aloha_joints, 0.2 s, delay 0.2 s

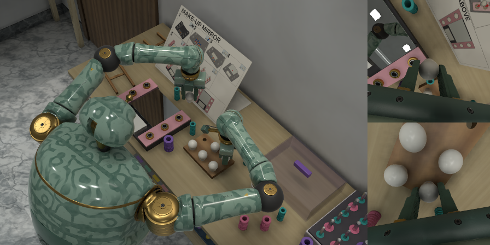R joints 109 47 -89 110 126 -110 -21, 527 -207 40, 0 0 -100, 87 50 0, 34. L joints 126 8 -102 66 145 -108 122, 616 30 131, 0 0 -100, 51 -86 0, 34. Torso joints 149. Base. Camera -292 -646 1438, 48 37 -79, 61 -79 0
[2.206, 0.131, -1.775, 1.150, 2.524, -1.891, 2.122, 0.31, 1.897, 0.819, -1.559, 1.920, 2.193, -1.928, -0.366, 0.31, 0.149, 0.000, 0.000, 0.000]

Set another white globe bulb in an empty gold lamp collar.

[2.277, 0.365, -1.831, 1.463, 2.510, -1.818, 2.316, 0.28, 2.024, 0.809, -1.560, 1.905, 2.349, -2.009, -0.324, 0.28, 0.150, 0.000, 0.000, 0.000]
